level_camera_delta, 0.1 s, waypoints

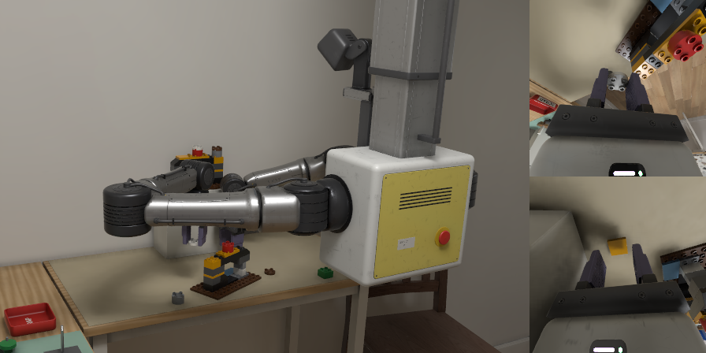R -67 686 1896, 0 100 0, 65 0 -76, 44. L -155 594 1663, 0 100 0, 98 0 -21, 30. Base. Camera 734, 1 24 97, 100 -5 0

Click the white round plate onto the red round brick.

R500500500 L579495536500541499470 B500500500
